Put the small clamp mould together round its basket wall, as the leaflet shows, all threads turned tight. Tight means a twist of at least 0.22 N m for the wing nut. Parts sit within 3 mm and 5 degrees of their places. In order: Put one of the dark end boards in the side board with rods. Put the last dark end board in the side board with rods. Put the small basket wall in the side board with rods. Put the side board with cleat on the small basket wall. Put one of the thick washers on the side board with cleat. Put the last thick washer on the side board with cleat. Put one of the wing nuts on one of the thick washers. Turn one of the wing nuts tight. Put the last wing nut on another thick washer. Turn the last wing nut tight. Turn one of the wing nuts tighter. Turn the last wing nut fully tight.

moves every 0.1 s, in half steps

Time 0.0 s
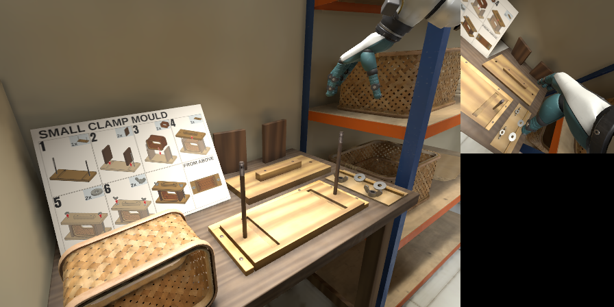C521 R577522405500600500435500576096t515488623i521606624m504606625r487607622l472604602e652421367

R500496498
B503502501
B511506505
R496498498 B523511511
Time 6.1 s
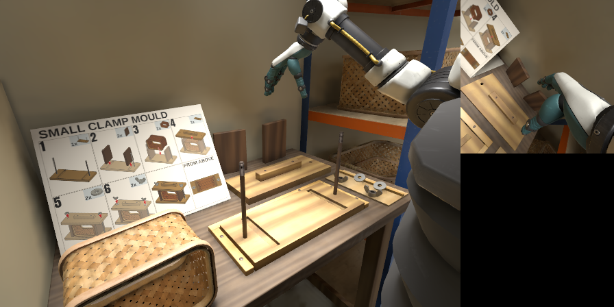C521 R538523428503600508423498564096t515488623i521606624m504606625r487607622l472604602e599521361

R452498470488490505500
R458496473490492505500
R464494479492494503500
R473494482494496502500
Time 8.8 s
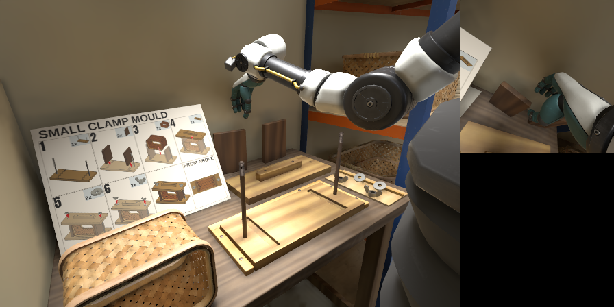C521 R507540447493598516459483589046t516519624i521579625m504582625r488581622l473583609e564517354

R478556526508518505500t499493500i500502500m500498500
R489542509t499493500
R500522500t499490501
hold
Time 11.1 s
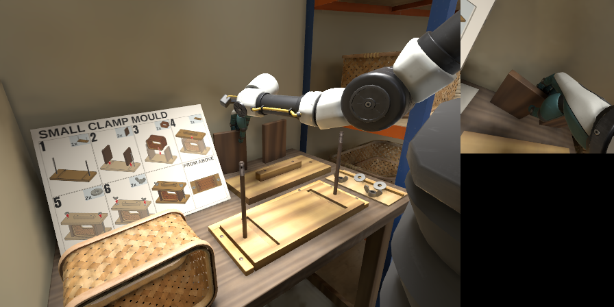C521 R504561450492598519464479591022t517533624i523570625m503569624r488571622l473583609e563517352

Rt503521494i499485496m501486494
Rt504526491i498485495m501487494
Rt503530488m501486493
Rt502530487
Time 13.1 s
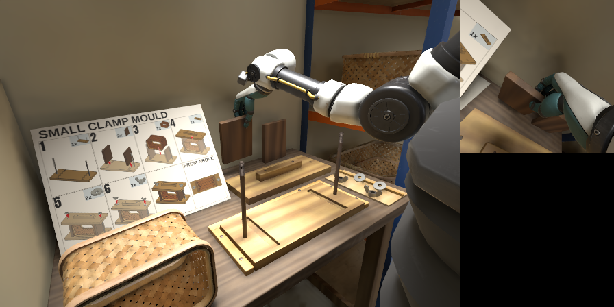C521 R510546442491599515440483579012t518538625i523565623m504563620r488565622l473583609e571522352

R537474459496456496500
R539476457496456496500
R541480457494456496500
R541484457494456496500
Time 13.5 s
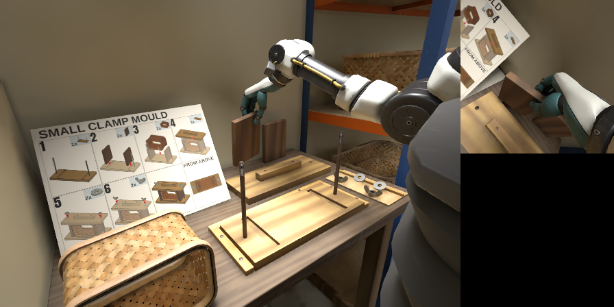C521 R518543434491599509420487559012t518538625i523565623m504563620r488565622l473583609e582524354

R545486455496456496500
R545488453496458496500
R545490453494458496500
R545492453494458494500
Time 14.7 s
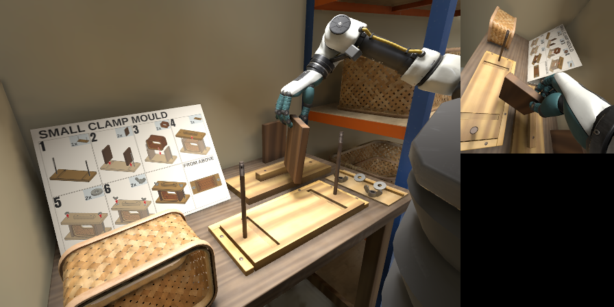C521 R544541408496600495402495479006t518541624i523563623m504562620r488565622l473583609e621516363

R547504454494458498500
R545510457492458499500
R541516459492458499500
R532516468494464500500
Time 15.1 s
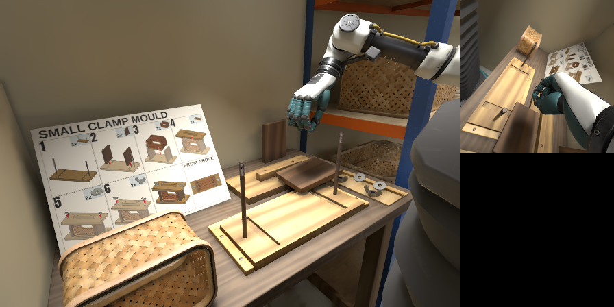C521 R552543400499600490412494453000t517553620i523561622m505553616r488565622l473583609e628511364

R517508481
hold
hold
R498484498500500500500t501509495i499495500m500503504r500499500l499492501
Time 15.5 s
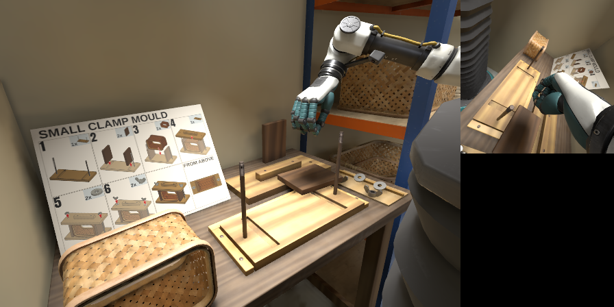C521 R554544399499599490415494448000t517553620i523561622m505553616r488565622l473583609e629511364

R498474498t498471505i500515504m500520509r500511500l500495500
R500468498t498463505i501517504m500517507r500511500l500499500
R500476496i499515502m500519505r500511500
R500484498t499482501
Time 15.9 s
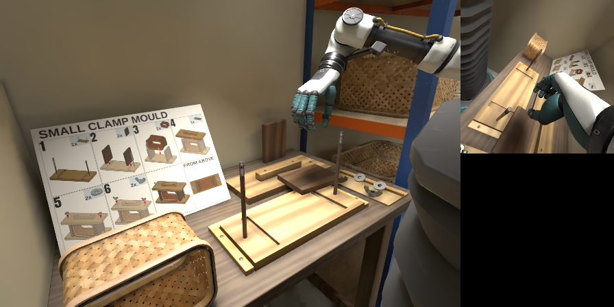C521 R554539398499599490415494448041t515519625i522577626m504574625r488577622l472580610e630509366

hold
Rt500498500
Ri499500500
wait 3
Rt500494501i500508499m500504500r500501500
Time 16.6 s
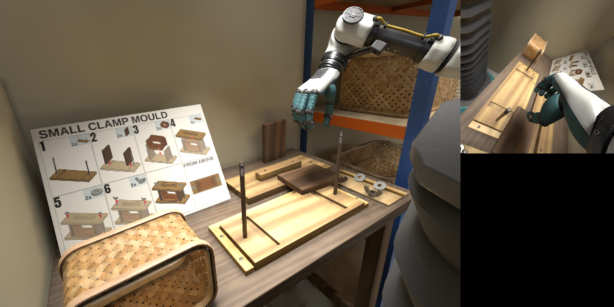C521 R554539399499599490415494448047t515516625i521578626m504577625r488578622l472580610e630508366

Rt499477499i500525495m499517498r500510499l500504499
Rt499462492i500537490m499536493r500525497l499515496
Rt500459485i500540484m500542487r500537491l498531487
Rt499471484m500535485r500541484l497536479
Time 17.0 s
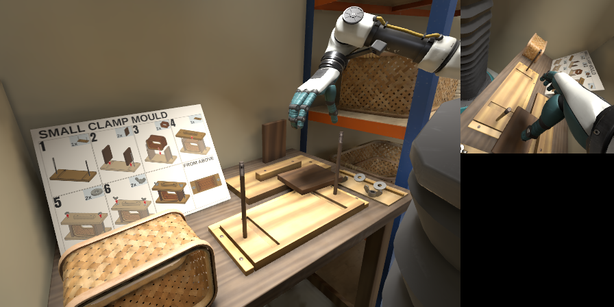C521 R554539399499599490415494448096t514480619i521615616m504611620r487602619l471597605e630508366

Rt498485488i500515490r500528486l499525482
Rt501494494m500508494
Rt502498497i500502498r500505496l500506493
Rt502502503i500494506m500493506r500495504l501499502
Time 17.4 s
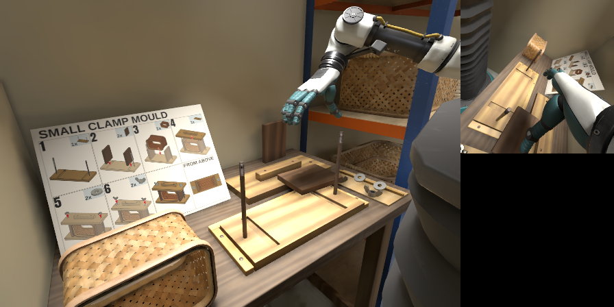C521 R554539399499599490415494448096t514464607i521630607m504630608r487630605l470622587e630508366

R494498500502508498500t501511509i500489510m500489510r500489509l502494507
R490500505504518498500t500508507i500497502m500499501r500494505l501497504
R487500511506528496500t500501501i500494504m500496503r500497503l501498502
R485502515506534496500t500500499m500497502r500497502l500498502
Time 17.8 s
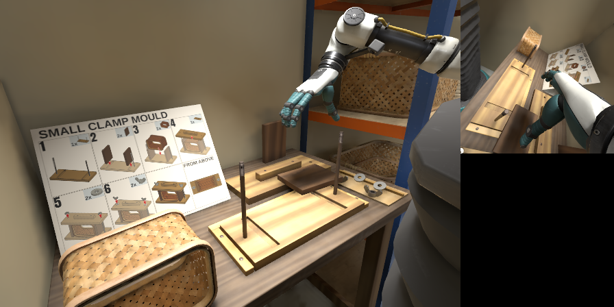C521 R552540400500600492409497459096t515471613i521622614m504623615r487622612l471618591e631509365

R483502517508538495500t500501500m500495504r500497502
R485502517508540495500
R487502515508536495500
R489502513506532498500t500502501
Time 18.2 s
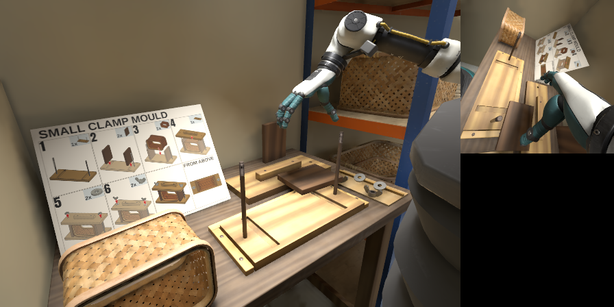C521 R550541404501600496402501483096t515473614i521619616m504619618r487620614l471616593e632511363

R491500509504524498500t500507504i500495503m500497501
R494498504504516498500t500502501i500499500m500499500
Ri500501499
Rt500498499m500501499
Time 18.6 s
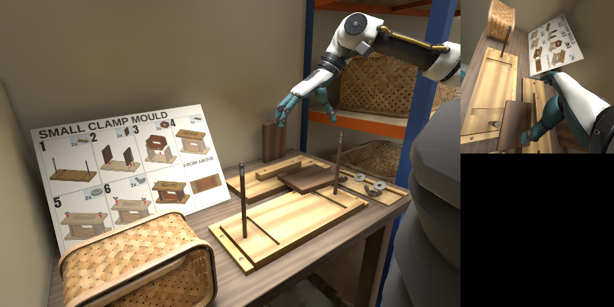C521 R549541405502600498400502492096t515476616i521618616m504618618r487620614l471616593e631513361

R500498498500500500500
hold
hold
B501504500
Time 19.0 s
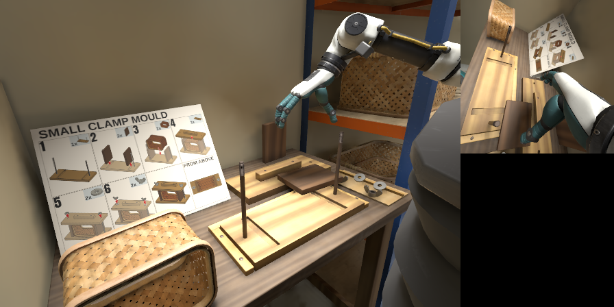C521 R549541405502600498400502492096t515476616i521619616m504619617r487620614l471616593e631512361

B503516500
B506529499
B507534499
B505528499
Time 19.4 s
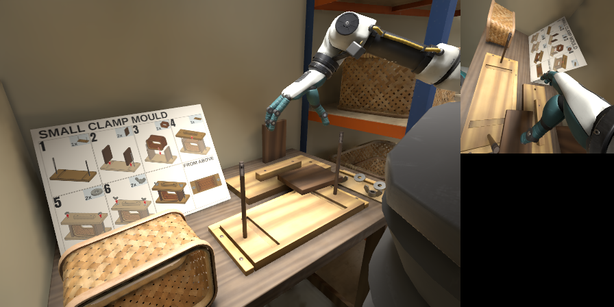C521 R540541398502600498400502492096t515476616i521619616m504619617r487620614l471616593e623513356

R496498500 B502514500
hold
hold
hold
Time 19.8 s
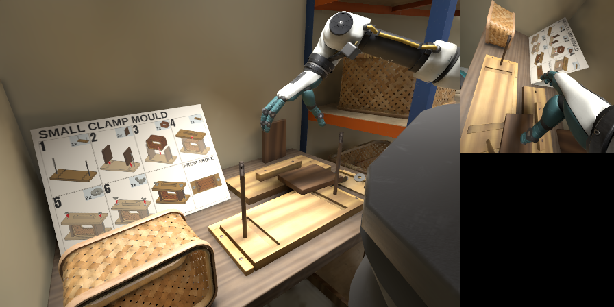C521 R540541398502600497400502493096t515476616i521619616m504619617r487620614l471616593e621512354

hold
hold
hold
hold
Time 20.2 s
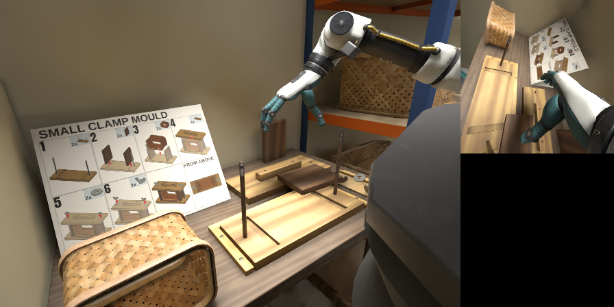C521 R539541397502600498400502492096t515476616i521619616m504619617r487620614l471616593e620513354

hold
hold
hold
R498498498500502500500
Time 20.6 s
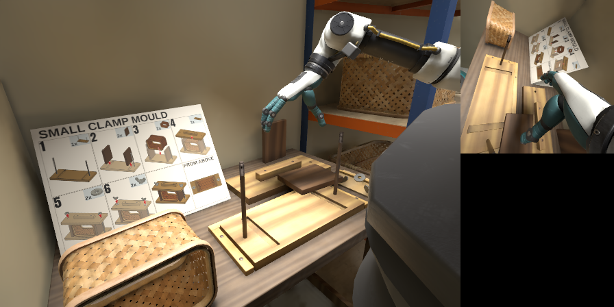C521 R539541398502600498400502493096t515476616i521619616m504619617r487620614l471616593e621512354

R496504500502508500500
R494512502504516498500
R497522508506526498500
R497528510506536498500
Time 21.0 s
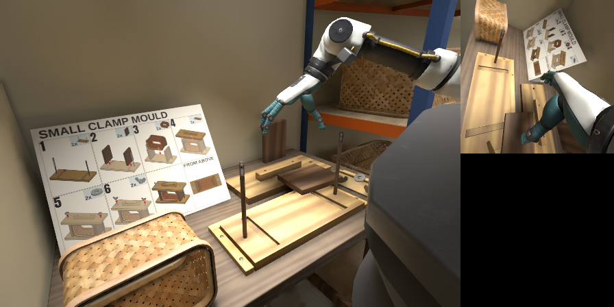C521 R539543399503600499400503502096t515476616i521619616m504619617r487620614l471616593e620515352

R499532512508540497500
R497532512508540495500
R499532512508540495500
R501534510508542497500
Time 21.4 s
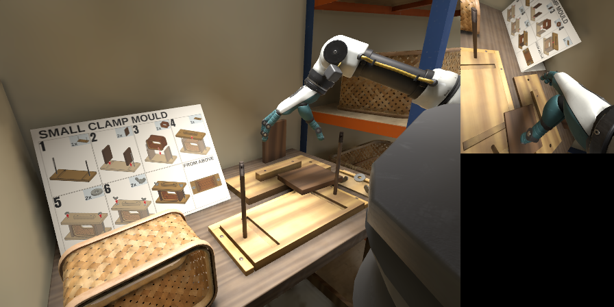C521 R539551402505600503405504531096t515476616i521619616m504619617r487620614l471616593e616522344

R501532510510540497500
R503532510510540497500
R503532510510540497500
R503534510508540499500
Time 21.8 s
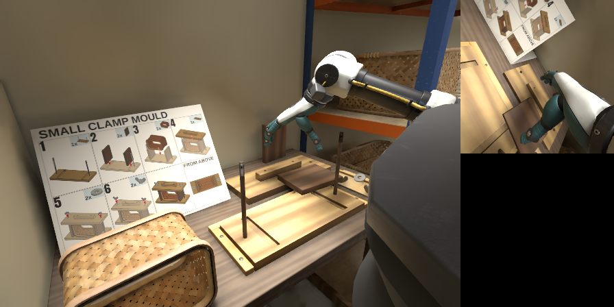C521 R540557404508599506417503555096t515476616i521619616m504619617r487620614l471616593e610530335

R503532510510540499500
R503534508510540497500
R502536506510542497500
R500538506510540497500
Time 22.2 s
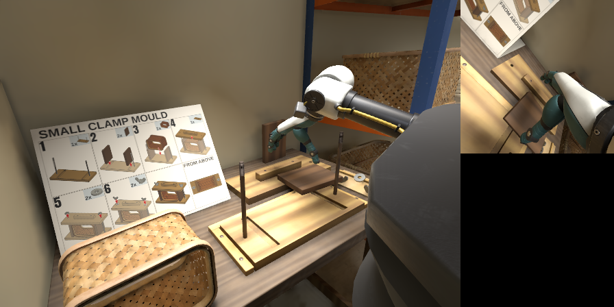C521 R540564406510599510434500576096t515476616i521619616m504619617r487620614l471616593e602535326

R500538504508536499500
R500538502508530499500
R500536500506520498500
R500532498504510498500
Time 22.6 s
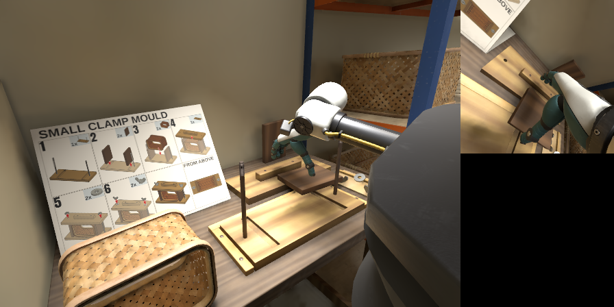C521 R541572407513598512449497586096t515476616i521619616m504619617r487620614l471616593e596538319

R500520498
hold
R500498498500500500500
hold
hold
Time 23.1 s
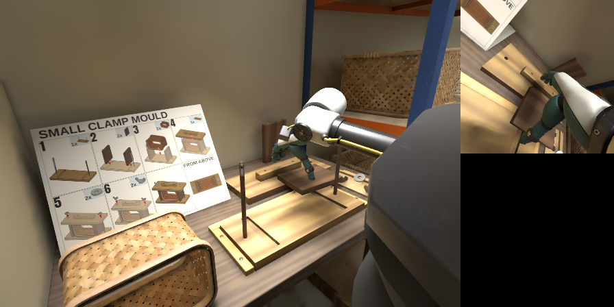C521 R541574407513598512449497586096t515476616i521619616m504619617r487620614l471616593e595538318

R498514500
R498528502498500500500
R498540500
R498536500
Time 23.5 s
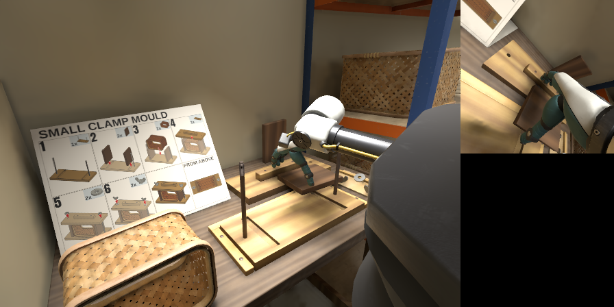C521 R541579407513599511449498586096t515476616i521619616m504619617r487620614l471616593e594538318

R498532498
R498528498
R498524496
R500528496i501498501
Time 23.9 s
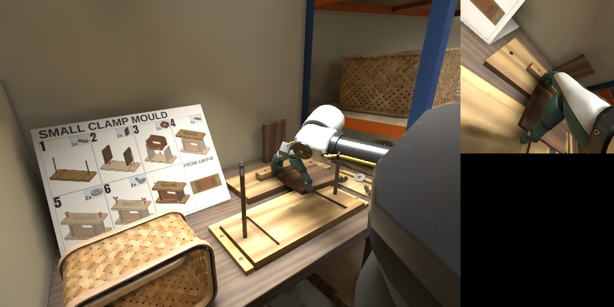C521 R540583407512598513449495586096t515476616i519622614m504618617r487620614l471616593e594538317

Ri503497502
R502522500i504495504
Ri504494504
Ri505492505
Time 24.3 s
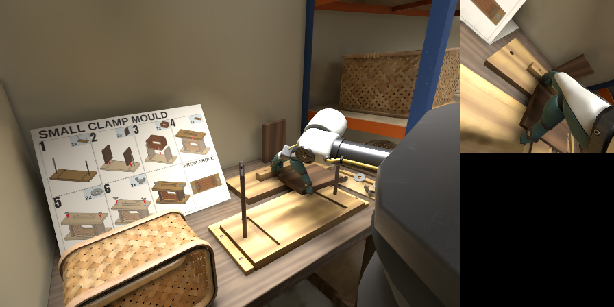C521 R540584407510598515449492586096t515475616i519623614m504618617r487620614l471616593e595538316

Ri505491505
R502510500i505490505m500501500
R502494498i505490506
R502486496i505489506m500502500
R502488494i504489506m500501500
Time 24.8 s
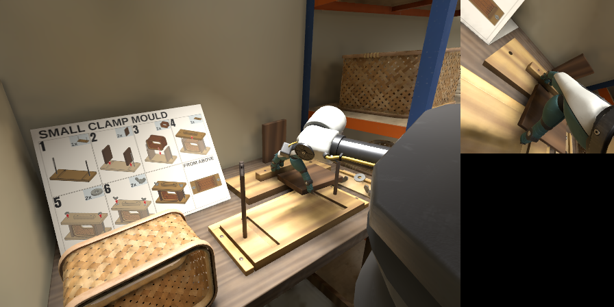C521 R541583407511598514449494586096t515475616i521621616m504619617r487620614l471616593e595538316

R501498492i503491504
R500506494i500495502
R498508496i497505497
R498512500i497507496
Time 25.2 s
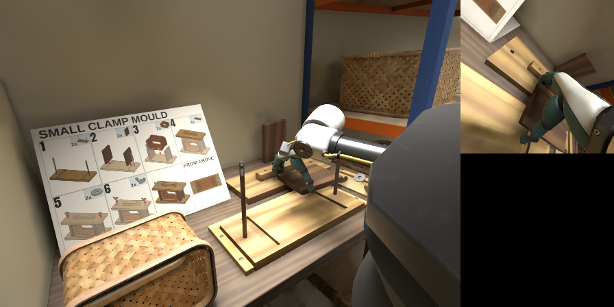C521 R541583406513599511449497586096t515476616i523613619m504619618r487620614l471616593e594538316

R500514500
R500512500
R498508498
R498504498
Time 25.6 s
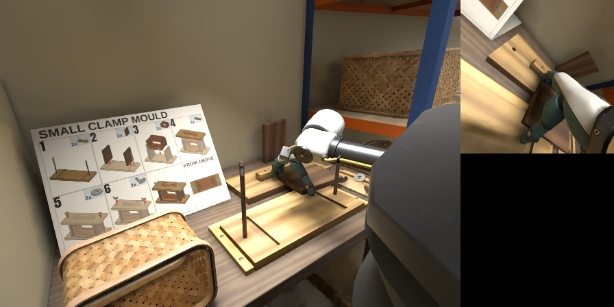C521 R541586407513599511449497586096t515476616i522618616m504618618r487620614l471616593e594538316

hold
hold
R498500502t500504503i499491506m500496503r500490507l500495504
Rt500505503
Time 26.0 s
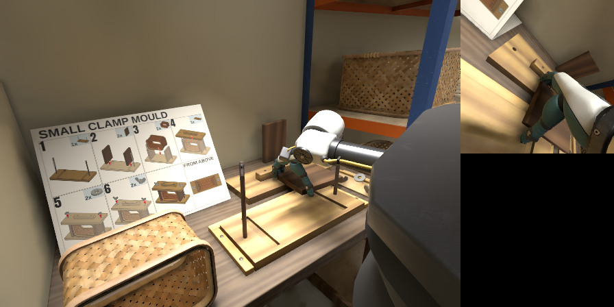C521 R541586407513599511449497586096t515477617i521614619m504617619r487615617l472613596e594538316

R498502502i500496503m500495503r500495503l500495504
Rm500495503r500498501l500495504
Rt500501501i500501499m501495503r500499500
Rt500502501r500499500
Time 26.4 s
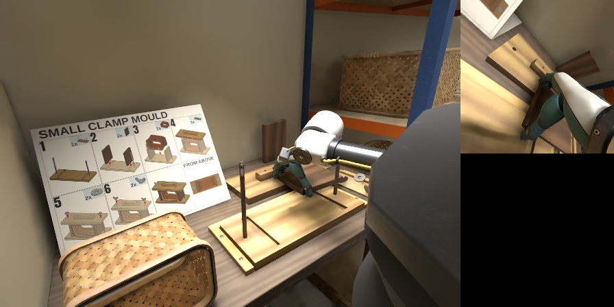C521 R541587407513599511449497586096t515480619i521612621m504612622r487611619l471608600e594538316

Rt500503502m500501500
Rt500504501i500499500m500499500l500497502
Rt500508502i500497501m500498500
Ri501498501r499504499
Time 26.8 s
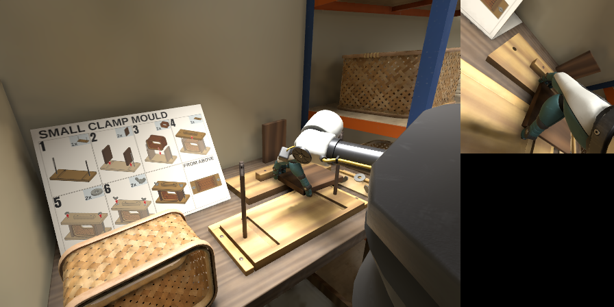C521 R541586407514599510449498586096t515482620i521610621m504611623r487611619l471605602e594538317

Rt500505502i501498501
Ri501498501r499504499
Rm500497501r499503499
Rt501503501i500498501r500503499
Rm500496501
Ri499498501r500502499
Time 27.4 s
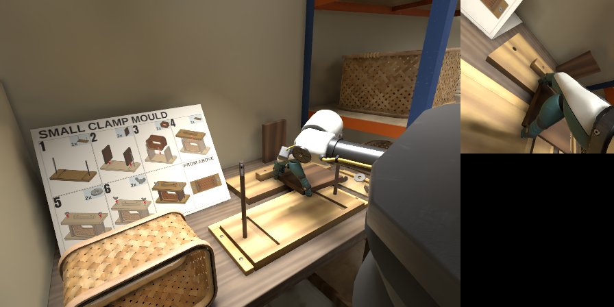C521 R541586407514599510449498586096t515483620i522609622m504611623r486618617l471605602e594538317

Rr500502499
Rt500503501i498498501
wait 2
Ri501502499m501497500
Ri502502499
Ri503502499m501498500
Ri501502499
hold
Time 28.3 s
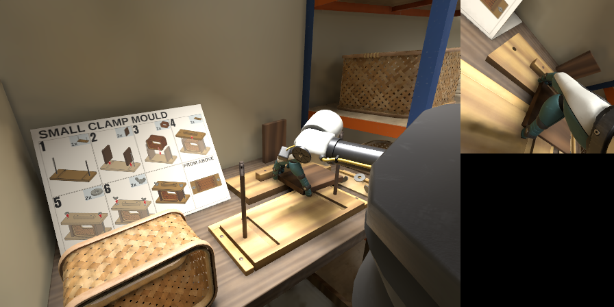C521 R541586407514599510449498586096t515482620i524612621m504611622r486619616l471605602e594538317

Ri499502499
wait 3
Ri500502499m499498502
hold
hold
Ri500502498
Rm501496501
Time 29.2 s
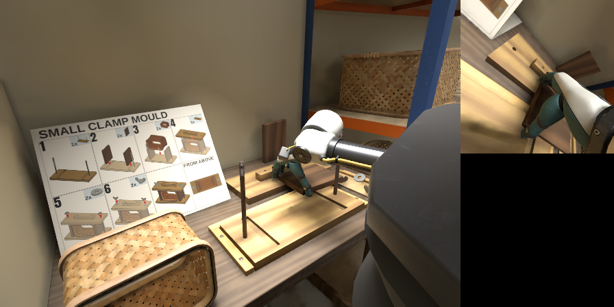C521 R541586407514599510449498586096t515482620i523616618m503612624r486619616l471605602e594538317

Ri500503498m501495501
hold
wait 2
R502482500498500504500
R504466502495500510500
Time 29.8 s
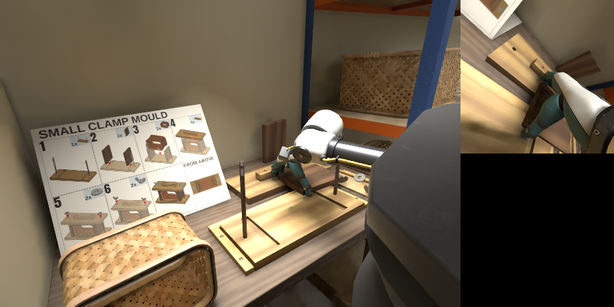C521 R541586407513599510449498586096t515482620i523618617m504611624r486619616l471605602e594538317

R506450504493500515500
R506448502493500517500
R498446498493500517500
R490450495493500515500
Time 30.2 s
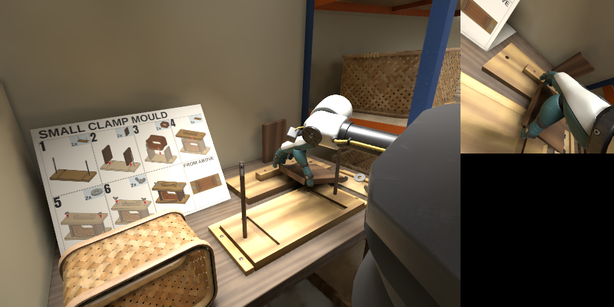C521 R542577407503600506450497586096t515483620i523618617m504611624r486619616l471605602e601537321

R479454490493500513500
R473458486493500513500
R467462484493500513500
R467466484495498510500
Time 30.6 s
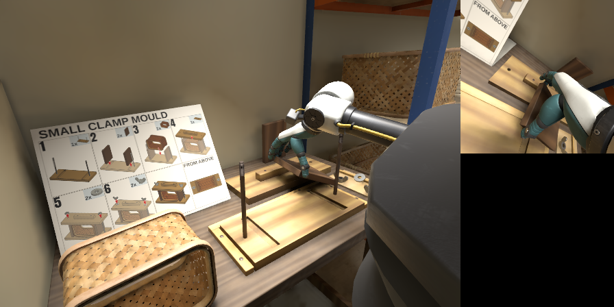C521 R537570405494600501450496587096t515483620i523618617m504611624r486619616l471605602e602536322

R465468483495500510500
R464468481495500510500
R462468481495500512500
R464470481495500512500
